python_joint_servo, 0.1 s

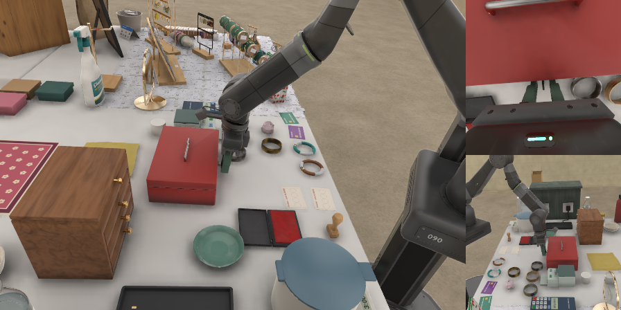R joints 75 62 74 3 38 -17, 152 -588 798, 5 -9 -99, -87 -49 0, 24. Torso joints 492. Camera 779 -267 1347, -73 -35 -59, -48 87 8
arm.servo_j([1.315, 1.083, 1.298, 0.044, 0.655, -0.294])
arm.gripper.move(0.024)
torso.move(0.492)

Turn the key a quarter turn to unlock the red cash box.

arm.servo_j([1.315, 1.084, 1.297, 0.044, 0.655, -0.295])
arm.gripper.move(0.000)
